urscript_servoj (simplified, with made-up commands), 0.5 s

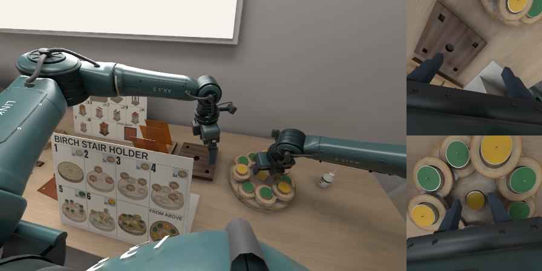R joints 84 38 -105 104 -112 64 57, 482 -137 63, 25 7 -97, 27 -96 0, 49. L joints 100 25 -106 95 -82 78 3, 464 77 164, 0 -1 -100, -91 -42 0, 110. Torso joints 433. Base. Head 12 42. Camera 111 16 547, 72 15 -67, 20 -98 0
right: servoj([1.4672, 0.6702, -1.8357, 1.8139, -1.9612, 1.1248, 0.9898])
right: rq_move(141)
left: servoj([1.7415, 0.4420, -1.8422, 1.6619, -1.4285, 1.3555, 0.0503])
left: rq_move(0)
set_torso([0.433])
set_base([0.000, 0.000, 0.0000])
set_head([0.2044, 0.7386])

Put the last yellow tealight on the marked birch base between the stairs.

right: servoj([1.6259, 0.5056, -1.7369, 1.5706, -1.7066, 1.2452, 0.7808])
right: rq_move(42)
left: servoj([1.7579, 0.6229, -1.8554, 1.7361, -1.4429, 1.3696, -0.0539])
set_torso([0.430])
set_base([0.000, 0.000, 0.0001])
